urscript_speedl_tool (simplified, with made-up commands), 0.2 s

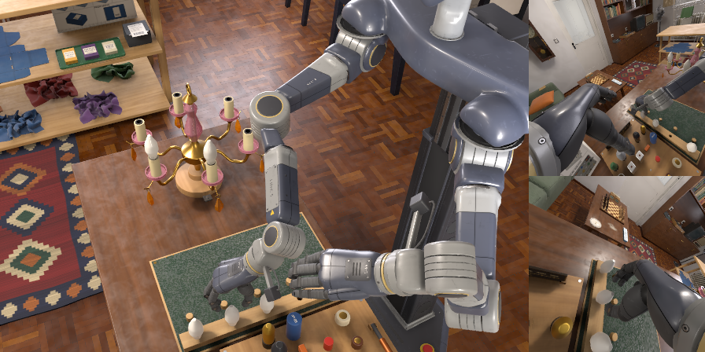R -72 1110 680, 0 100 0, -100 0 -5, 46, tips 15 17 124, 24 77 125, 6 77 125, -10 40 66, -21 39 60. L 112 785 537, -13 91 40, 98 16 -6, 96, tips 15 12 123, 21 -106 124, 4 -106 125, -13 -107 122, -28 -104 102. Base. Camera 1217, 0 72 70, 100 0 0

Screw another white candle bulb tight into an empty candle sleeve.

right: speedl(in_tool([-0.002, -0.002, 0.075, 0.00, 0.00, 0.00]), a=5)
right: rq_move(133)
right: set_thumb([0.000, 0.000, 0.000])
right: set_index([0.000, 0.000, 0.000])
right: set_middle([0.000, 0.000, 0.000])
right: set_ring([0.000, 0.000, 0.000])
right: set_little([0.000, 0.000, 0.000])
left: speedl(in_tool([0.000, 0.000, 0.000, 0.00, 0.00, 0.00]), a=5)
left: rq_move(0)
left: set_thumb([0.000, 0.000, 0.000])
left: set_index([0.000, 0.000, 0.000])
left: set_middle([0.000, 0.000, 0.000])
left: set_ring([0.000, 0.000, 0.000])
left: set_little([0.000, 0.000, 0.000])
set_base([0.000, 0.000, 0.00])
